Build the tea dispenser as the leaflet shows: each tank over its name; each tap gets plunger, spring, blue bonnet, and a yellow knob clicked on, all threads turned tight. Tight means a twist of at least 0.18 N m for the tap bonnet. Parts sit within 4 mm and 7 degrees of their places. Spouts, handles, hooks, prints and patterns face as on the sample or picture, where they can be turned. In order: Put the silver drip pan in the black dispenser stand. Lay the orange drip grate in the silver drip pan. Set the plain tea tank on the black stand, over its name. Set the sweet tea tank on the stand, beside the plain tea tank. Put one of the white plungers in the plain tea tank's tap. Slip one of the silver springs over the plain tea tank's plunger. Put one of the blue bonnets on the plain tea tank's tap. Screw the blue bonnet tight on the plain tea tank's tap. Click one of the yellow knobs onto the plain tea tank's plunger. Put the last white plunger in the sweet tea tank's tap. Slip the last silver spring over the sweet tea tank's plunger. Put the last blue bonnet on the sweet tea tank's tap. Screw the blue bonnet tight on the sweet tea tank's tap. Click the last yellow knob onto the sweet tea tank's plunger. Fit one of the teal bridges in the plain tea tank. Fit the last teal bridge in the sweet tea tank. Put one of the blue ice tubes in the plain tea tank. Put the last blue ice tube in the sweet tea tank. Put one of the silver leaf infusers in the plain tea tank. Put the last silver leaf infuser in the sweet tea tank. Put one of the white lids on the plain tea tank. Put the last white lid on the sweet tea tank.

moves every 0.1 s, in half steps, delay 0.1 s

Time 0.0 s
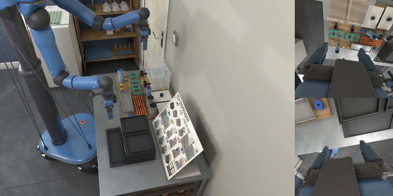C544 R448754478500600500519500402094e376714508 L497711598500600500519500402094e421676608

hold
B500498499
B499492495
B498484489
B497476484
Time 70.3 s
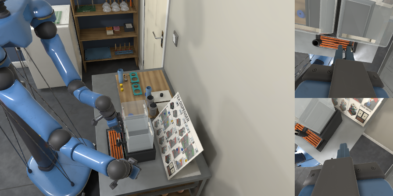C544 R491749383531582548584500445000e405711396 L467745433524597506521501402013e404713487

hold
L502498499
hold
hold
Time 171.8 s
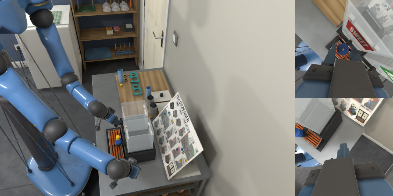C544 R491749383531582548584500445000e405695397 L458757463526587542585500448044e394710499

L500498500500458500500
L498500501498490501500
L498500501498524501500
L498500501500550500500
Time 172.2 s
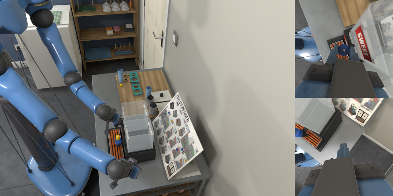C544 R491749383531582548584500445000e405695397 L458757463516587547594500467034e396708497

L500500500500566500500
L500502500500572500500
L500502500500572500500
L500502500500572500500
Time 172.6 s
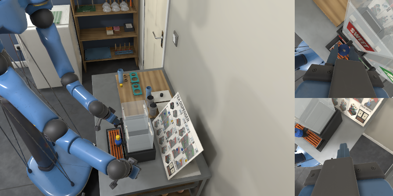C544 R491749384531582548584500445000e405695397 L458757463537587533567500426034e386717507

L500502500500572500500
L498502501500572500500
L498502501500572500500
L500502500500572500500
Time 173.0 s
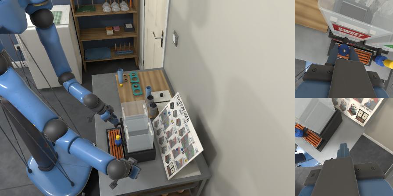C544 R491749384531582548584500445000e405695397 L458757463549587509518500402034e378723519

L500502500500570500500
L500502500500570500500
L500502500500572500500
L500502500500572500500
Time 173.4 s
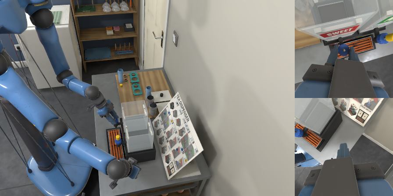C544 R491749384531582548584500445000e405695397 L458757463547587482465500406034e374725527

L500502500500568500510
L501502502500556500500
L501502502500538500500
L500502500500504500500
